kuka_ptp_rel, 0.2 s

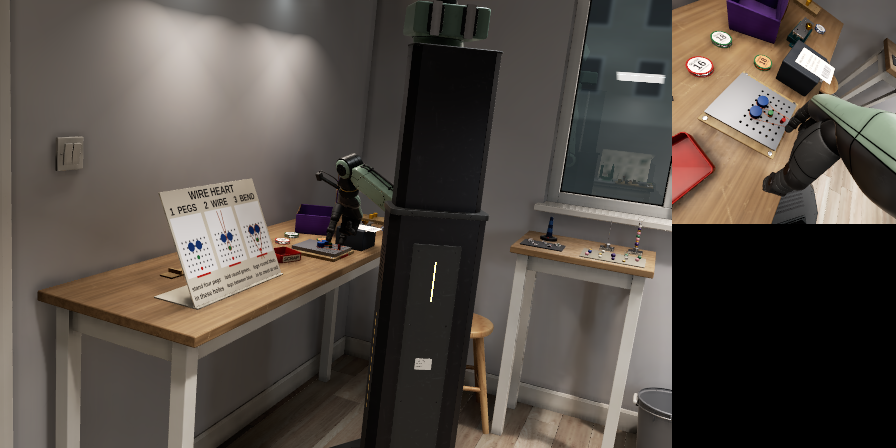R joints -45 -14 128 -18 -103 74, 338 202 79, -18 26 -95, 81 -51 -30, 60, tips 19 2 149, 19 110 150, 8 52 90, -13 48 79. Torso joints 764. Base. Camera -1837 470 581, 97 -12 -20, -10 -99 9

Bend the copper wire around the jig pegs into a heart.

PTP_REL {A1 3.26, A2 0.56, A3 -0.45, A4 0.71, A5 0.80, A6 -2.93}
GRIP(59.8)
